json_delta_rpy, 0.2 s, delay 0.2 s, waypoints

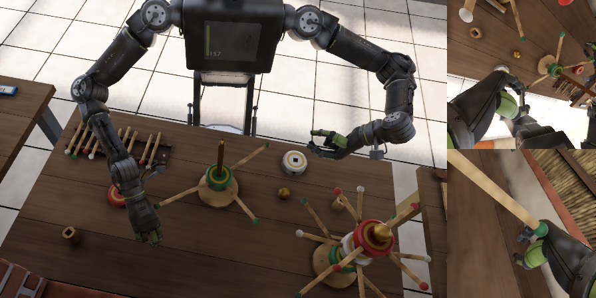R 590 -221 52, 34 -3 -94, 76 59 26, 30, tips 16 25 124, 23 69 126, 7 70 125, -10 40 66, -21 39 59. L 361 249 277, -45 -87 -21, -27 -9 96, 30, tips 15 -24 124, 23 -70 126, 7 -69 125, -10 -40 66, -21 -39 60. Base. Camera 893 -44 1073, -52 3 -85, -2 100 5

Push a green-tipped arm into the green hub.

{"right": {"position": {"x": -9.2, "y": 16.7, "z": -1.9}, "rotation": {"roll": -0.1, "pitch": 0.3, "yaw": -0.1}, "thumb": {"thumb_x": 0.3, "thumb_y": -0.3, "thumb_z": 0.0}, "index": {"index_x": 0.0, "index_y": 0.1, "index_z": 0.0}, "middle": {"middle_x": 0.0, "middle_y": 0.1, "middle_z": 0.0}, "ring": {"ring_x": -0.1, "ring_y": 0.4, "ring_z": -1.1}, "little": {"little_x": -0.4, "little_y": 0.0, "little_z": -0.6}}, "left": {"position": {"x": 0.1, "y": 0.0, "z": 0.0}, "grip": 0.31, "thumb": {"thumb_x": 0.1, "thumb_y": 0.3, "thumb_z": 0.5}, "middle": {"middle_x": -0.1, "middle_y": 0.1, "middle_z": 0.3}, "ring": {"ring_x": -0.1, "ring_y": 0.1, "ring_z": -0.9}, "little": {"little_x": 0.3, "little_y": 0.1, "little_z": -0.7}}, "base": {"forward": 0.2, "left": -0.3, "turn_left": -0.1}}
